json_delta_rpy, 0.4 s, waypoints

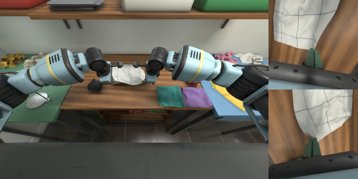R 571 -75 844, 29 10 -95, 96 -2 29, 2. L 568 138 845, 29 -9 -95, -96 -5 -29, 2. Base. Head 0 54. Camera 198 0 1267, 58 0 -81, 0 -100 0

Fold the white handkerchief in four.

{"right": {"position": {"x": -16.9, "y": 0.0, "z": 56.9}, "rotation": {"roll": 0.9, "pitch": -14.3, "yaw": -2.1}, "grip": 0.00}, "left": {"position": {"x": -10.5, "y": -1.1, "z": 56.8}, "rotation": {"roll": -0.4, "pitch": -14.6, "yaw": 1.0}, "grip": 0.00}, "head": {"pan": -0.1, "tilt": -0.1}}
